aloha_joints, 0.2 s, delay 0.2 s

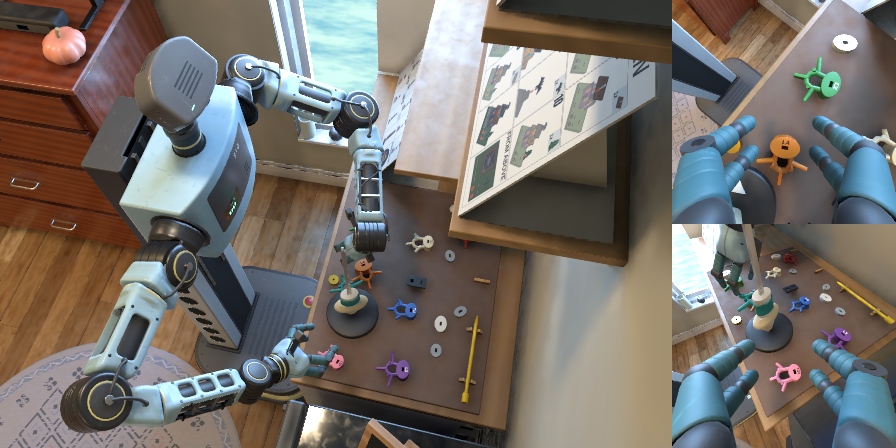R joints 22 103 -67 133 149 -13 -5, 337 -231 931, 38 66 -64, 86 -51 0, 59, tips 19 -38 131, 19 37 131, -19 37 131, -19 -37 131. L joints 65 15 -93 89 75 -101 -65, 360 63 856, -24 31 -92, 79 62 0, 58, tips 19 37 131, 19 -37 131, -19 -37 131, -19 37 131. Torso joints 753. Base. Camera 589 -631 2257, -19 47 -87, 97 24 -8
[1.132, 0.261, -1.631, 1.545, 1.308, -1.760, -1.142, 0.52, 0.019, 0.037, 0.131, 0.019, -0.037, 0.131, -0.019, -0.037, 0.131, -0.019, 0.037, 0.131, 0.380, 1.793, -1.169, 2.326, 2.601, -0.226, -0.084, 0.53, 0.019, -0.038, 0.131, 0.019, 0.037, 0.131, -0.019, 0.037, 0.131, -0.019, -0.037, 0.131, 0.753, 0.000, 0.000, 0.000]

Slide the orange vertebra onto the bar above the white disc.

[1.133, 0.223, -1.656, 1.492, 1.288, -1.759, -1.223, 0.52, 0.019, 0.037, 0.131, 0.019, -0.037, 0.131, -0.019, -0.038, 0.131, -0.019, 0.037, 0.131, 0.380, 1.793, -1.170, 2.326, 2.602, -0.226, -0.085, 0.53, 0.019, -0.037, 0.131, 0.019, 0.037, 0.131, -0.019, 0.037, 0.131, -0.019, -0.037, 0.131, 0.753, 0.000, 0.000, 0.000]
